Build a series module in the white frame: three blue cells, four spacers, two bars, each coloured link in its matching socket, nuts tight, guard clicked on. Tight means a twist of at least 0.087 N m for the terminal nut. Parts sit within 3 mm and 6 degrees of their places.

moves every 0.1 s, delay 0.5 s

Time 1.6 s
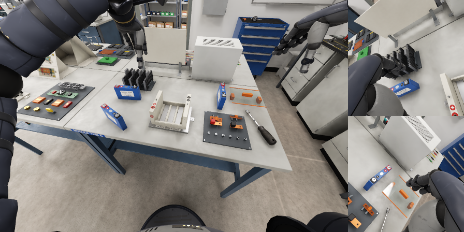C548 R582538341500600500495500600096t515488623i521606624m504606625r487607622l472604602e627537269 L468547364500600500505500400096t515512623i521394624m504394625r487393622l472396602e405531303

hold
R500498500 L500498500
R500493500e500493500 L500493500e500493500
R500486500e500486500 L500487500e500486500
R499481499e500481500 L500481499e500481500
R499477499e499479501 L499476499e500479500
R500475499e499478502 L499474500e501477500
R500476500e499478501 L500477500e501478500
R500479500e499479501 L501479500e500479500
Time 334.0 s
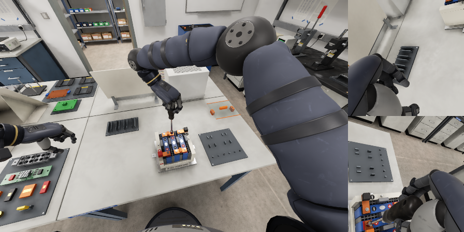C548 R494592345501600501590499456026t515526624i524567625m506566625r490542556l478542551e529520310 L392607309500600500447500415019t515477625i516430625m506457574r490460566l479461559e360559213

R499500500500497500500t500499500i500501500m500501500r500499500e503502502
R500500500500497500500t500498500i500502500m500502500r500499500e505503503
R501500500500495500500t500497500i500504500m500503500e506502503
R502501500499477500500t500496500i500504500m500504500e515504506
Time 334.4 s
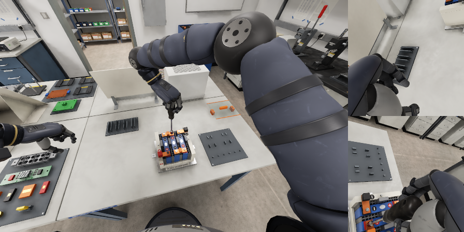C548 R494592345501600501589500454026t515526624i524567625m506566625r490542556l478542551e527519309 L392607309500600500447500415019t515477625i516430625m506457574r490460566l479461559e360559213

R501501500499456500500t500494500i500506500m500508500r500498502l500499501e529510512
R500500500500445500500i500505500r500499506l501498505e537511513
R500498500501443500500r500499505l500498504
R500499500501444500500l501499506
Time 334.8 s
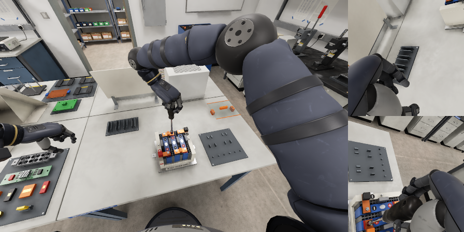C548 R494592345501600501590499457030t515523624i524569625m506568625r490542556l478542551e528519309 L392607309500600500447500415019t515477625i516430625m506457574r490460566l479461559e360559213

R500499500500444500500m501500500r500500502
R500500500499444500500r500500502l501499504
R501500500500444500500r500500502l500500502
R501500500500444500500r500500502l500500501e551500494
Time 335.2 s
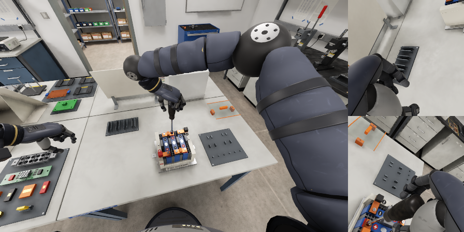C548 R494592345501600500597499523043t514518624i524575625m506576625r490540560l478540554e539523313 L392607309500600500447500415019t515477625i516430625m506457574r490460566l479461559e360559213

R501500500500444500500r500500502
R501500500499446500500r500500502e550509491
R501500500499449500500
R501500500500455501500
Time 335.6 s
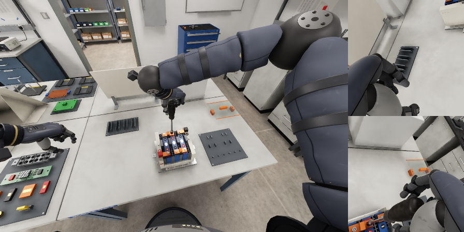C548 R494592346501600500546500589044t514517624i524576625m507576625r490540563l479539559e556519313 L392607309500600500447500415019t515477625i516430625m506457574r490460566l479461559e360559213

R501500501500461501500
R500501502499464500500
R500501502499465500500
R500500501499465501500
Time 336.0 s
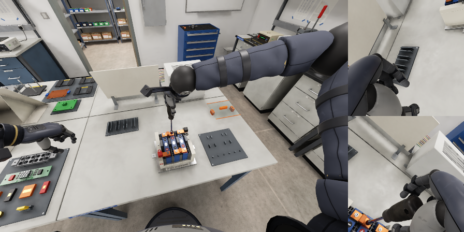C548 R494592345502600500465500594044t514517624i524576625m507576625r490540566l479539559e577521310 L392607309500600500447500415019t515477625i516430625m506457574r490460566l479461559e360559213

R501500501499465500500
R501501501500463500500
R500501501500459500500
R500500500500456500500
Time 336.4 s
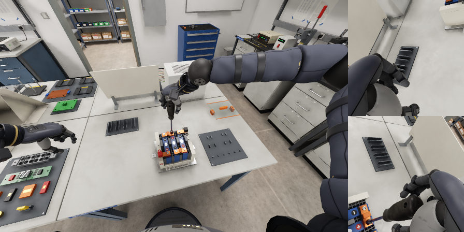C548 R494592345502600501418501557044t514517624i524576625m507576625r490540566l479539559e588527308 L392607309500600500447500415019t515477625i516430625m506457574r490460566l479461559e360559213

R500500500500451500500
R499501500500446499500e456511515
R499501500500444499500
R499500500500444499500
